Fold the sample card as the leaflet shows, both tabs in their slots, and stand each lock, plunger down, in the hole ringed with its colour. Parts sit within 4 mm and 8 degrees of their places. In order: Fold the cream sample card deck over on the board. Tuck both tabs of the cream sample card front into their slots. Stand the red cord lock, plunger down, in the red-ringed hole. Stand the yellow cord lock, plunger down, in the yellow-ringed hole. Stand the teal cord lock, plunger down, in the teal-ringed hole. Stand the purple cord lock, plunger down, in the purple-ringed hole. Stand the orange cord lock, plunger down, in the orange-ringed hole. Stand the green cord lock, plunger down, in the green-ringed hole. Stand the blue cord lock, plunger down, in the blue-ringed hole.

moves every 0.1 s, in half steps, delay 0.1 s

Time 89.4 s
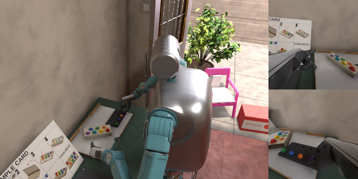C535 R487771565478577440406500535003t515532624i516556626m506543571e577692596 L460754462502571571600500497000t551413590i516444626m506456574e514717361

R488462486500506498500t501508498i501491497m500500497e469448523 Lt480542490
R483470484500510498500t501504499i501495498m500500497e463452520 Lt478544488
R481480483499510496500m500500497e468468513 Lt479542490
R481482481499510496500t501505499 Lt479542490
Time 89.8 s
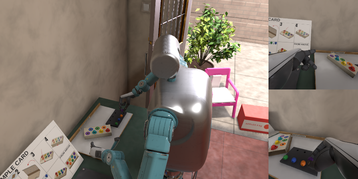C535 R484764562475577441408501540003t515532624i516556626m507544567e572683599 L460754462502571571600500497000t551413590i516444626m506456574e514717361

R482484478499510496500i501494499m500501499 Lt478544489
R482482478499510496500 Lt479542490
R466484465499518494500 Lt480543489
R440490440500532488500 Lt478544489
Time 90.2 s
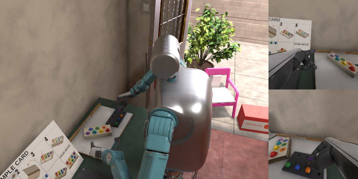C535 R480760558473577443412504547004t516531624i516556626m507544566e567680601 L460754462502571571600500497000t551413590i516444626m506456574e514717361

R425496421500540484500t500506499i501493498 Lt478544489
R422500413500544484500t500507498i501492497 Lt478544489
R420500413500546486500t500509498i501491497m500500499 Lt479542490
R418500416500546486500t500510497i501490496m500500498e372556429 Lt480543489
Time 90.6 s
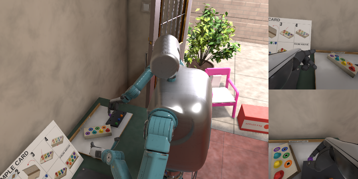C535 R464760541466580451430513570004t515531624i516556626m507545566e548688597 L460754462502571570600500497000t551413590i516444626m506456574e514717361

R418500416500544484500t501511497i502489496e371548413 Lt478544489
R418500414502544484500t501512497i502488496m500500498e377542396 Lt479542490
R420502415502544486500e389536382 Lt479542490
R420504417500544488500e401524372 Lt478544489
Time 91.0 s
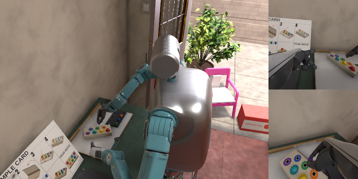C535 R447760524461584463458520589003t515532624i516556626m507545564e522699579 L460754462502571570600500497000t551413590i516444626m506456574e514717361

R434508429500536488500 Lt479543490
R456510450501524492500 Lt480543489
R473508472499514496500 Lt478544489
R486506486500508498500 Lt478544488
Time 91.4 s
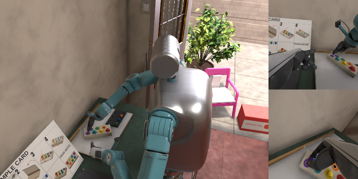C535 R435762511460587472481522596003t515532624i516556626m507545563e506703555 L460754462502571570600500497000t551413590i516444626m506456574e514717361

R493502493t501508498i502492497 Lt479543489
Rt501505499i501495498 Lt479542490
Rm500500501 Lt480543489
Rm500500502 Lt479543490
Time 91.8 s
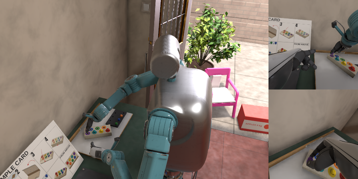C535 R433762510460588473484523596004t516532625i516556626m507545563e504703551 L460754462502571571600500497000t551413590i516444626m506456574e514717361

Lt479543489
Lt479542490
Lt478544489
Lt479543490
Lt480542490
R500504502 Lt478544489
R501512504 Lt478544488
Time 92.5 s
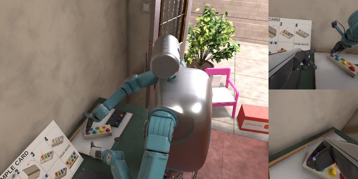C535 R433762510460588473483523596004t516532625i516556626m507545565e504703551 L460754462502571571600500497000t551413590i516444626m506456574e514717361

R501516504 Lt479543489
R500514502 Lt480542490
R498510500 Lt478544488
R496504503 Lt479542490
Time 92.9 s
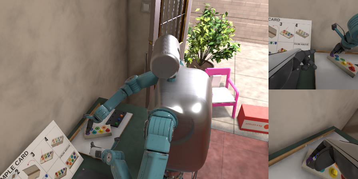C535 R433765510460588473483523596004t516532625i516556626m507545565e505704551 L460754462502571571600500497000t551413590i516444626m506456574e514717361

R494502503 Lt479543489
R494500503 Lt478544489
R498500500505500507500 Lt479542490
R504502497513502520500 Lt479542490
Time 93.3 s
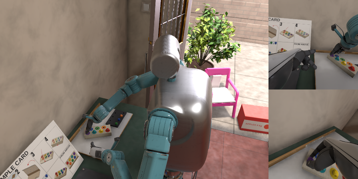C535 R432766511460588473483522596004t516532625i516556626m507545565e505704551 L460754462502571571600500497000t551413590i516444626m506456574e514717361

R509504495516500528500 Lt480542490
R509506495519500529500 Lt478544489
R510508496516500526500e520530485 Lt478544489
R507506495514500522500e520532485 Lt479542490
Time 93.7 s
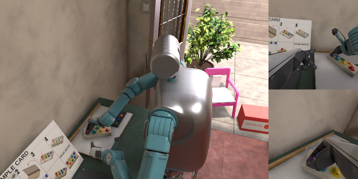C535 R433766510444581483481507598004t516532625i516556626m507545565e507708549 L460754462502571571600500497000t551413590i516444626m506456574e514717361

R505504495508500515500t500506498m500500501e515522490 Lt480542490
Lt478544488
Rt499506498i501493498 Lt479542490
Rt499505498i501494498 Lt480542490
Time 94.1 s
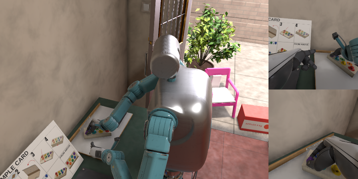C535 R434767510437576487480500598004t516532624i516557626m507545566e510712547 L460754462502571571600500497000t551413590i516444626m506456574e514717361

Lt478544489
Ri501493498 Lt479542490
Rt500507499i501492498m500500499 Lt480543489
Rt500508498i501491497m500500498 Lt478544489
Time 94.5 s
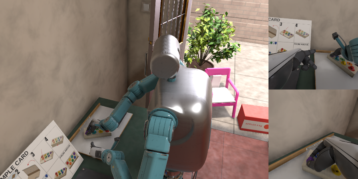C535 R434767510437576487480500598004t516532624i516557626m507545566e510712547 L460754462502571571600500497000t551413590i516444626m506456574e514717361

Rt500504499i501496499m500500499 Lt478544489
R500500500t500500499i500500499m500500501 Lt478544489
Rt500499500i500501500e508508497 Lt479542490
Rt500498500i500502500 Lt480543489
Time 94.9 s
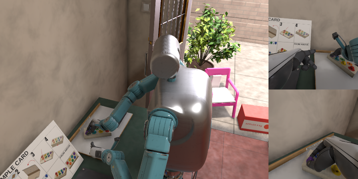C535 R434767510437577487480500598005t516531624i516557626m507545565e510712547 L460754462502571571600500497000t551413590i516444626m506456574e514717361

Rt500498500i500502500 Lt478544489
Rt500497500i500503500 Lt479543490
R500498500t500490500i499512499m500499503e506508499 Lt479542490
R500496500t499486500i499513499m500499505 Lt478544489
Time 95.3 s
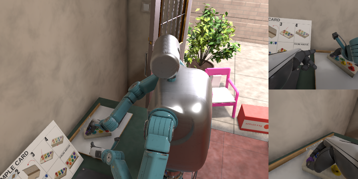C535 R434767510437577487480500598009t516529624i516560626m507545566e511713547 L460754462502571571600500497000t551413590i516444626m506456574e514717361

R502486502t499491501i499510500m500501504 Lt479543490
R503468506500498500500t500499500m499501503 Lt480543489
R519464521502488498500t500503500m499499504e518496548 Lt478544489
R546472548504474497500m500500502e549498592 Lt478544488
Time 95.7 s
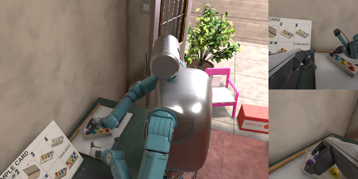C535 R435762511437577486479500598024t515519624i515572626m506545571e512713548 L460754462502571571600500497000t551413590i516444626m506456574e514717361

R568484572504462497500t500502500m500500502e572484626 Lt480543489
R582492586503452495500m500500501e591460644 Lt479542490
R589500589503446495500e605440642 Lt480543489
R591502589503446495500e613424628 Lt479543490
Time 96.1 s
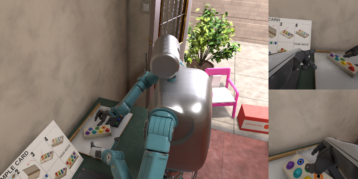C535 R450759526446579471451498587021t515522624i515572626m506544574e525709572 L460754462502571571600500497000t551413590i516444626m506456574e514717361

R591502591503446493500e618412607 Lt479543489
R591502591503446493500e618406585 Lt479542490
R589506589503446493500e613408561 Lt478544489
R586510588503448493500e601418539 Lt479543490
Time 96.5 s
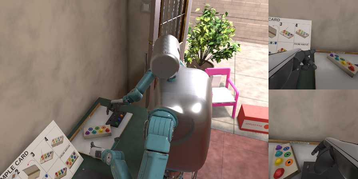C535 R469759544463582456422498562021t515522624i515572626m506544574e549692595 L460754462502571571600500497000t551413590i516444626m506456574e514717361

R575514577503454495500e578436522 Lt480542490
R558518558502466498500 Lt478544489
R534518535500480498500 Lt478544488
R515510516500492498500 Lt479543489
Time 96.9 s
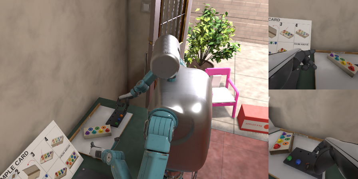C535 R484762558479584449407499537021t515522624i515572626m506544574e566679601 L460754462502571571600500497000t551413590i516444626m506456574e514717361

Lt480542490
Lt478544488
Lt479543490
Lt479543489
Lt478544489
Lt479542490
Lt479543490
R499510496t500504500i500494500 Lt480542490
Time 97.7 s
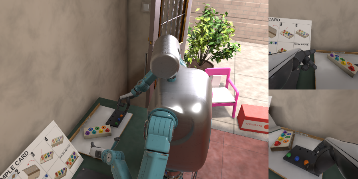C535 R485763559481584449406500535021t515522624i515572626m506544574e567678601 L460754462502571571600500497000t551413590i516444626m506456574e514717361

R496528486 Lt478544489
R493536483t500504500i500494499 Lt478544489
R494532485t500503500i500494499 Lt479542490
R496522488t500503500i500495500 Lt480542490
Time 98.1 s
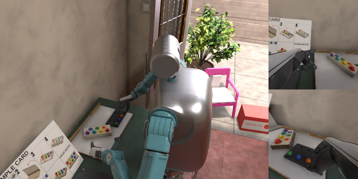C535 R484768557481584449406500535015t515526624i515567626m506544574e565682600 L460754462502571571600500497000t551413590i516444626m506456574e514717361

R499512494t500503500 Lt478544488
R500506498t499504500i500496500 Lt479543490
Rt499504500i500495500 Lt480542490
Rt500504500i501495500 Lt478544489
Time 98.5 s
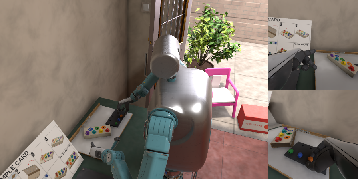C535 R484771555481584449406500535009t515529624i515562625m506544574e564685599 L460754462502571571600500497000t551413590i516444626m506456574e514717361

Rt500504500i501494500 Lt479542490
Rt500499500i501494500 Lt480543489
Rt500503499i500496499 Lt478544489
R500500498t501508498i501493497m500500498 Lt478544489
